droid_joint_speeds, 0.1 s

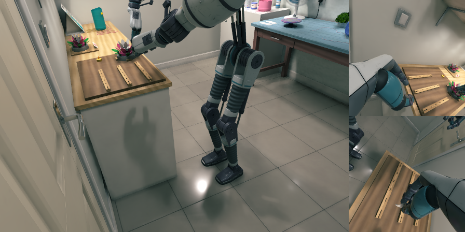R joints 99 84 -106 136 67 -57 -23, 440 -346 1007, 19 -42 -89, 29 89 -36, 0, tips 21 49 153, 34 66 155, 9 67 154. L joints 128 62 -147 127 14 1 140, 512 111 1080, -24 -79 -57, -97 20 14, 16, tips 22 -32 153, 23 -83 155, 9 -55 92. Torso joints 554. Base. Camera 791 1078 1398, -31 -77 -56, -91 41 -7

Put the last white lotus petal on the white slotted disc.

[-0.03, 0.39, 0.09, -0.28, 0.99, 0.06, -2.07, 1.00, 0.000, 0.000, 0.000, 0.000, 0.000, 0.000, 0.000, 0.000, 0.000, 0.00, 0.00, 0.00, 0.01, 0.00, -0.01, 0.00, 0.86, 0.000, 0.000, 0.000, 0.000, 0.000, 0.000, 0.000, 0.000, 0.000, 0.000, 0.000, 0.000, 0.00]
